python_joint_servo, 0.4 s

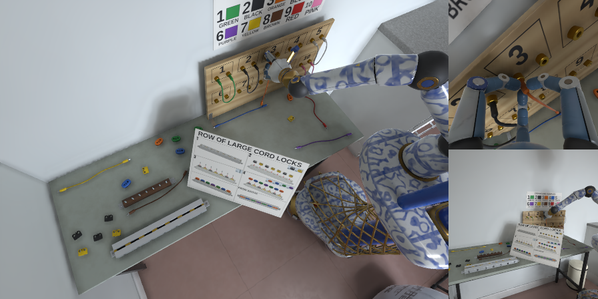R joints -51 47 3 83 -92 49 -87, 609 431 282, 90 -2 -44, -40 -46 -80, 11, tips 0 -13 131, 13 7 131, -12 5 132. Torso joints 587. Base. Camera -28 850 1016, 38 -15 -91, -29 -96 4
arm.servo_j([-0.894, 0.818, 0.058, 1.448, -1.599, 0.849, -1.510])
arm.gripper.move(0.011)
arm.move_thumb(0.000, -0.013, 0.131)
arm.move_index(0.013, 0.007, 0.131)
arm.move_middle(-0.012, 0.005, 0.132)
torso.move(0.587)
base.move(0.000, 0.000, 0.000)

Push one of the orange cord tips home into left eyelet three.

arm.servo_j([-0.911, 0.769, 0.065, 1.496, -1.583, 0.871, -1.512])
arm.gripper.move(0.027)
arm.move_thumb(0.000, -0.021, 0.132)
arm.move_index(0.018, 0.011, 0.132)
arm.move_middle(-0.018, 0.010, 0.132)
